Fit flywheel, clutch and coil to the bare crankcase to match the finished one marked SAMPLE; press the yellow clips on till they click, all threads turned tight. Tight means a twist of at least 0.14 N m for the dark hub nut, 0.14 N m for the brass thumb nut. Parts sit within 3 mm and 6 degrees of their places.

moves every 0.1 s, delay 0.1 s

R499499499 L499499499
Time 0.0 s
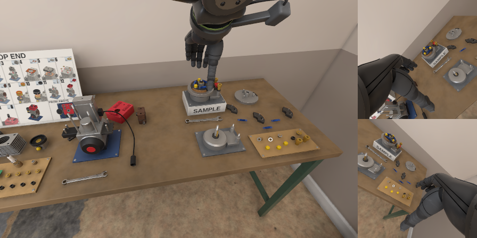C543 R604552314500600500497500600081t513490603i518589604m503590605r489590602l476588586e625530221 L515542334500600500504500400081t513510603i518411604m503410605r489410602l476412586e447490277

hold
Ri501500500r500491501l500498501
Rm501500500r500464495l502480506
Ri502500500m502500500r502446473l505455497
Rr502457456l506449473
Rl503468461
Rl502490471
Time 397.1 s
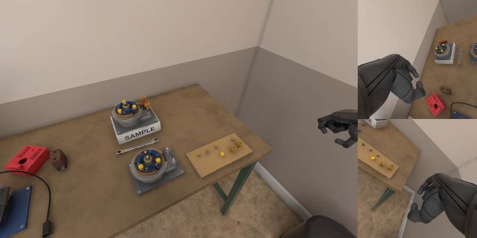C543 R604586325500600500466500594014t514521590i514558592m506537562r492534555l482533550e630559233 L390535315507600501473503404004t515473591i515449591m506464563r492466555l482467550e377524226

L512500487502503483500e493524493
L517500487503505481500e493526494
L522498488503507479500e492530499
L528495488503510478500e492532505
L534492489502513478500e493530510
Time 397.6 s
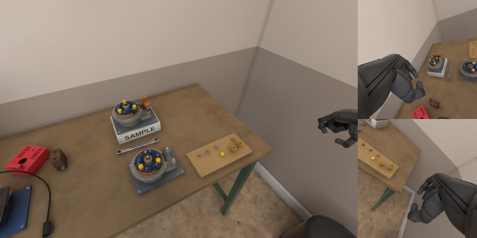C543 R604586325500600500466500594014t514521590i514558592m506537562r492534555l482533550e630559233 L396535311532595505471515405004t515473591i515449591m506464563r492466555l482467550e374534223

L539489489501515479500e494528514
L545485488501518480500e494526520
L549480486501521482500e496522526
L553477484500523484500
L555476484499523488500e501510535
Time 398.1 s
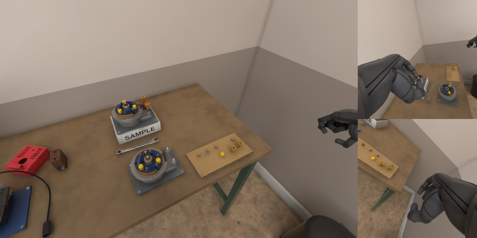C543 R604586325500600500466500594014t514521590i514558592m506537562r492534555l482533550e630559233 L414530306559581497457528414004t515473591i515449591m506464563r492466555l482467550e371545229

L556479489498522492500
L557484498497518498500
Re501500500 L558492510496513504500e510477545
L560499522497507512500e514458539
R500499499 L560505531498501518500e518442532
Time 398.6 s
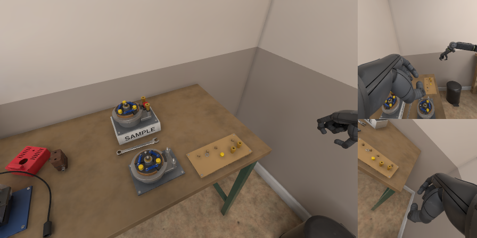C543 R604587325500600500466500594014t514521590i514558592m506537562r492534555l482533550e630559233 L437523303562575476437530429004t515473591i515449591m506464563r492466555l482467550e373549249

L559509536500495525500e524436532
L550512536503490528500e528436526
L537512533506488527500e528442516
L524510529509487526500e528445507
L513507526510486524500e527449500
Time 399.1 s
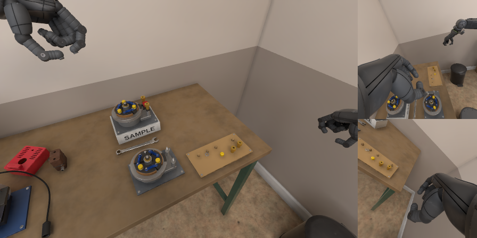C543 R604586325500600500466500594014t514521590i514558592m506537562r492534555l482533550e629559233 L459527318533592479434506425004t515473591i515449591m506464563r492466555l482467550e384520262

L504503523511486522500e526455495
L498500520510486520500e523462492
L494498517510488517500e520468490
L492497513508490513500e516475491
L492497509506493509500e512482492
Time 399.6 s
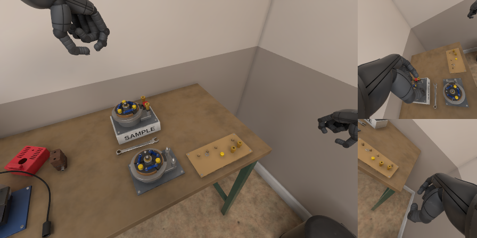C543 R604586325500600500466500594014t514521590i514558592m506537562r492534555l482533550e630559233 L461528327508599494447499415004t515473591i515449591m506464563r492466555l482467550e393507260

L494497505504496506500
hold
L498499500
hold
hold
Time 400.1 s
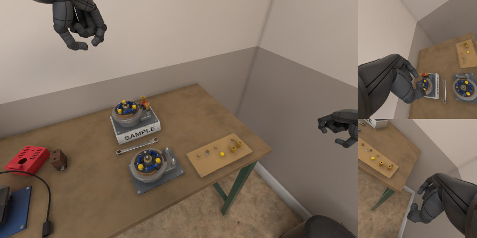C543 R604586325500600500466500594014t514521590i514558592m506537562r492534555l482533550e630559233 L458527330500600500453500412004t515473591i515449591m506464563r492466555l482467550e396502258

hold
hold
hold
L498500499
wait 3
L505507500500504500500t500501500i500498500
L511516501500508500500t499507501i499493500e497511514
L519527502500513500500
L524535504500517499500t499505500
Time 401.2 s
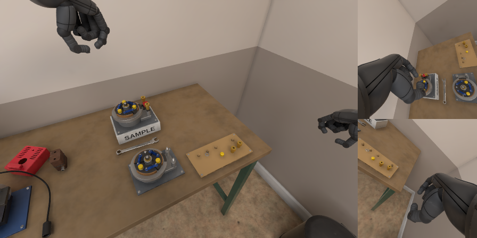C543 R604586325500600500466500594014t514521590i514558592m506537562r492534555l482533550e630559233 L460531330499600500448499414009t514476591i515445591m506464563r492466555l482467550e395504262

L530543504500521499500
L534549505500524499500t500500499
L538553505501526499500e511518534
L539556506500527499500e514520537
L541557506500528499500e518523540
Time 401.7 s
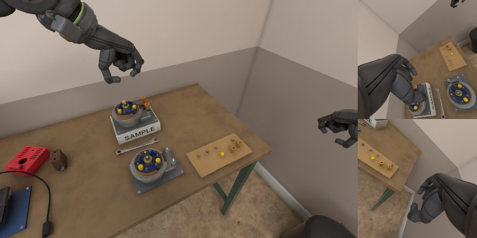C543 R604586325500600500466500594014t514521590i514558592m506537562r492534555l482533550e630559233 L472547333499600500427499432013t514479591i514442591m506464563r492466555l482467550e397510271

L541558506500528499500e521528542
L541558506500528499500e524532543
L540558506501528499500e527536542
L540558506501529499500e531540541
L541559506501529499500e535544539
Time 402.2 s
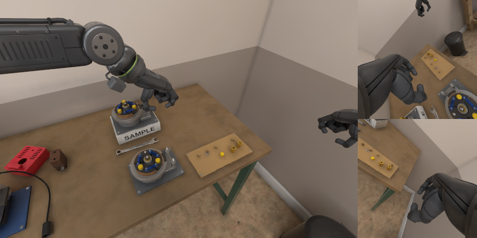C543 R604586325500600500466500594014t514521590i514558592m506537562r492534555l482533550e629559233 L491574336499600499404499471013t514479591i514442591m506464563r492466555l482467550e409524292

L541559506500528499500e540547537
L541558506500528499500e544549533
L541558506500528499500e548551528
L541558505501528499500e553551523
L540556505501528499500e557550518
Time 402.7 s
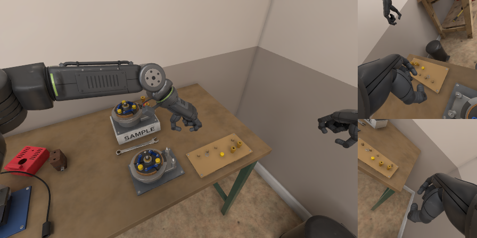C543 R604586325500600500466500594014t514521590i514558592m506537562r492534555l482533550e629559233 L509599339499600499401499512013t514479591i514442591m506464563r492466555l482467550e427544305

L538553505501526499500e561547512
L534547505501523499500e560542506
L530542504501520499500e557537500
L524533503501517499500e551532496
L518526501501513500500e543527494
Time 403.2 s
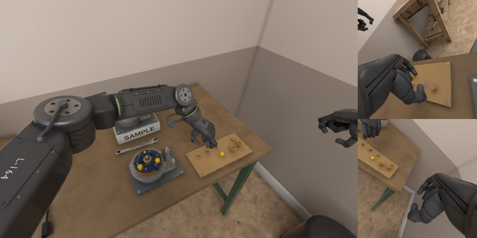C543 R604586325500600500466500594014t514521590i514558592m506537562r492534555l482533550e629559233 L523619342500600499411500545013t514479591i514442591m506464563r492466555l482467550e451562308

L511516500501508500500
hold
hold
hold
hold
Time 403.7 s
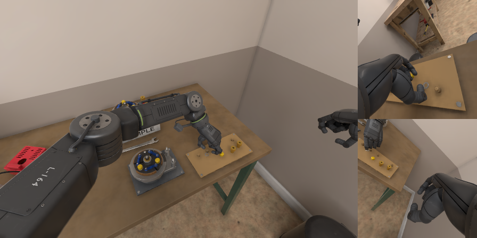C543 R604586325500600500466500594014t514521590i514558592m506537562r492534555l482533550e629559233 L527625342500600500415500553013t514479591i514442591m506464563r492466555l482467550e457566307

L499499499500500500500
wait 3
L499504499
L498509499
L498515499
L498517499
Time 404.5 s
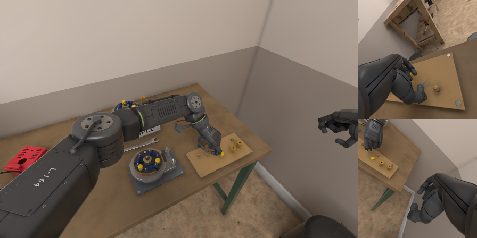C543 R604586325500600500466500594014t514521590i514558592m506537562r492534555l482533550e629559233 L527627343500600499415500553013t514479591i514442591m506464563r492466555l482467550e458568306

L499515499
L500511498
L499507498
hold
hold
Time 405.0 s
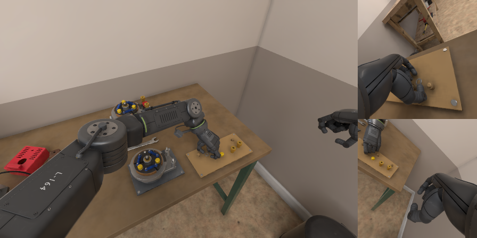C543 R604586325500600500466500594014t514521590i514558592m506537562r492534555l482533550e629559233 L527632342500600499415500553013t514479591i514442591m506464563r492466555l482467550e460570306

hold
Lt501495500i501505500
hold
hold
Li500504501
Li500504501
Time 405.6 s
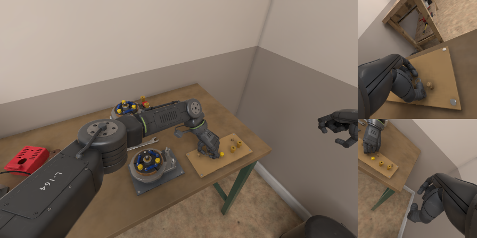C543 R604586325500600500466500594014t514521590i514558592m506537562r492534555l482533550e629559233 L527632343500600499415500553006t515474591i515447591m506464563r492466555l482467550e459570306

L499500499t500499500i500505500
Lt500498500i501505500
Lt500501500i500501500
Lt500498498i500503498m500500499r500500499l500500499
L499500499t500497498i500503498m500500497r500500497l500500498
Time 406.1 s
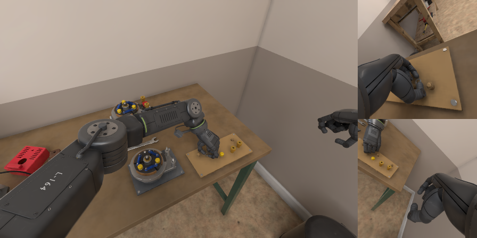C543 R604586325500600500466500594014t514521590i514558592m506537562r492534555l482533550e629559233 L527632343500600499415500553004t515474591i515451592m506464562r492466555l482467550e460570306

Lt500495498i501504498
Lm500500497l500500498
Lm500500497r500500498l500500498
Lr500500498
hold
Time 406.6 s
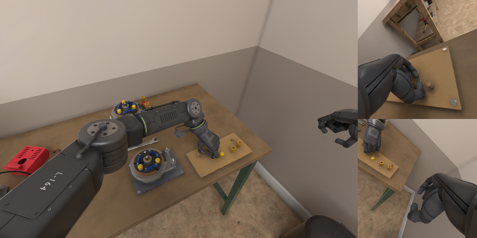C543 R604586325500600500466500594014t514521590i514558592m506537562r492534555l482533550e629559233 L527632343500600500415500553004t515474590i516451591m506464558r492466552l482467547e460570306

Li500504499m500500498r500499498l500499499
hold
hold
L499494499
L498489499500499500500
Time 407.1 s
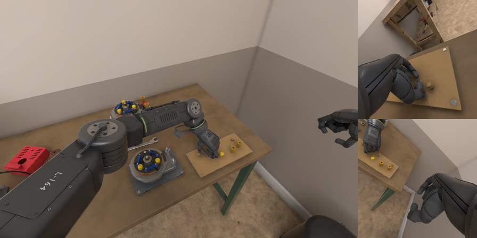C543 R604586325500600500466500594014t514521590i514558592m506537562r492534555l482533550e629559233 L527632343500600499415500553004t515474591i515451592m506464556r492465550l482466545e460570306

L493482499500494500500
L487477498500487500500
L476475496500477500500
L466475494500469500500e431474502
L458478492500463499500e428468498
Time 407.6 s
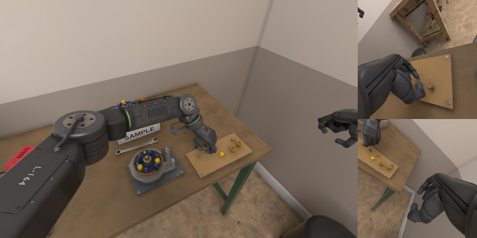C543 R604586325500600500466500594014t514521590i514558592m506537562r492534555l482533550e629559233 L521624342499600500406499533004t514474590i515451592m506464556r492465550l482466545e443564308

L454480491500460499500
L452481490500458499500
L452482490499458499500
L453482491499458499500
L453482491499458499500
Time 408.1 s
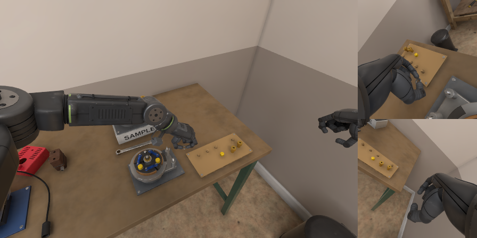C543 R604586325500600500466500594014t514521590i514558592m506537562r492534555l482533550e629559233 L503616339499600501402500480004t514474590i515451592m506464556r492465550l482466545e421549304

L453482490499459499500e465464476
L452483490499459499500e460484474
L452485491499458499500e459499474
L452489493500458500500e464506476
L457495494500462500500e474508481
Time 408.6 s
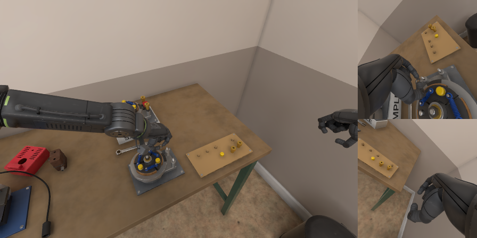C543 R604586325500600500466500594014t514521590i514558592m506537562r492534555l482533550e630559233 L484610336501600500430500428004t514474590i515451592m506464556r492465550l482466545e404536293

L464503496500467501500
L477511497500477501500
L487515498500486501500
L495512499
hold
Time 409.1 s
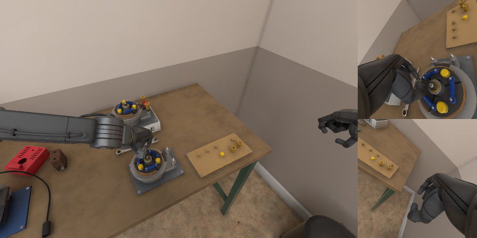C543 R604586325500600500466500594014t514521590i514558592m506537562r492534555l482533550e630559233 L472612334500600500461501408004t514474590i515451592m506464556r492465550l482466545e396541288

L499502499
hold
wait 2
Lt501496499m500499499r500499499l500499499
L499501499
L499503499
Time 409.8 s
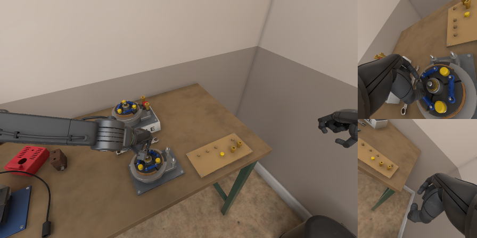C543 R604586325500600500466500594014t514521590i514558592m506537562r492534555l482533550e630559233 L472614334500600500462500407004t515474591i515451592m506463555r492465549l482466545e397542288

L499505499
L499505499
L499504499
L499503499
L499502499
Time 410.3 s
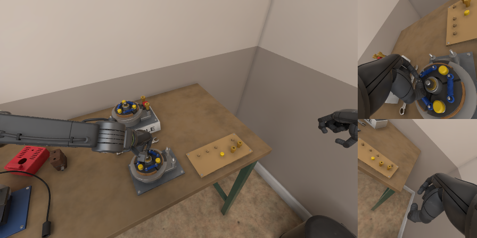C543 R604586325500600500466500594014t514521590i514558592m506537562r492534555l482533550e630559233 L472615334500600500462500407004t515474591i515451592m506463555r492464549l482465544e397543289

hold
hold
Lt500497499
Lt500499499i500501499
Lt500501500i500499500
Lt500502500i500498500
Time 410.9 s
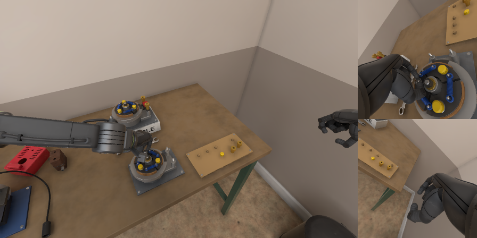C543 R604586325500600500466500594014t514521590i514558592m506537562r492534555l482533550e629559233 L472616334500600500462500407005t515474591i515451592m506463555r492464549l482465544e397543289

Lt500503500i500497500
Lt500504500i500497500
Lt499506501i499494500m500500501r500500501l500500501
Lm500501504r500500502
Lt499504500m500500505r500499503l501502503
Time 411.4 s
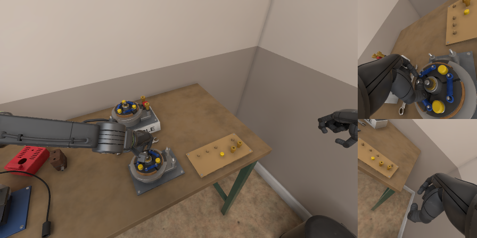C543 R604586325500600500466500594014t514521590i514558592m506537562r492534555l482533550e629559233 L472616334500600500462500407012t515478591i514444592m506463556r492464550l481465545e397543289

Lt499503500i500499500m500500505r500501504l501502503
Lm500500504r500502503l500500502
L499496499t498502500r500502503l500500502
L499490499r500501502
L499481499
